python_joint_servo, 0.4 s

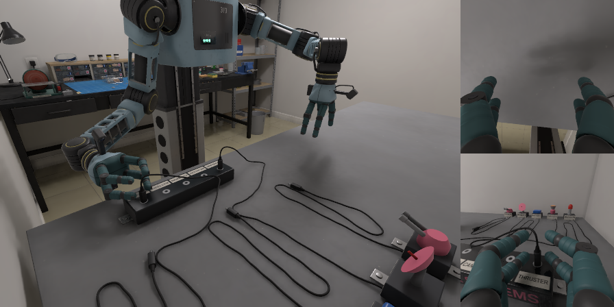R joints -23 -7 61 99 109 -68 -9, 326 -472 74, 100 9 -3, 9 -100 0, 21, tips 19 -19 131, 19 19 131, -19 19 131, -19 -20 131. L joints 68 21 -77 83 -111 92 -30, 497 61 97, 0 0 -100, 0 -100 0, 112, tips 19 66 131, 19 -66 131, -19 -66 131, -19 66 131. Torso joints 743. Base. Camera 742 -681 349, -57 70 -43, 77 63 1
right.servo_j([-0.405, -0.129, 1.061, 1.728, 1.898, -1.179, -0.151])
right.gripper.move(0.021)
right.move_thumb(0.019, -0.019, 0.131)
right.move_index(0.019, 0.019, 0.131)
right.move_middle(-0.019, 0.019, 0.131)
right.move_ring(-0.019, -0.020, 0.131)
left.servo_j([1.191, 0.372, -1.351, 1.456, -1.930, 1.603, -0.531])
left.gripper.move(0.112)
left.move_thumb(0.019, 0.066, 0.131)
left.move_index(0.019, -0.066, 0.131)
left.move_middle(-0.019, -0.066, 0.131)
left.move_ring(-0.019, 0.066, 0.131)
torso.move(0.743)
base.move(0.000, 0.000, 0.000)

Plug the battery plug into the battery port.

right.servo_j([-0.606, -0.047, 1.033, 2.118, 1.640, -1.074, 0.334])
left.servo_j([1.191, 0.371, -1.351, 1.454, -1.930, 1.602, -0.532])
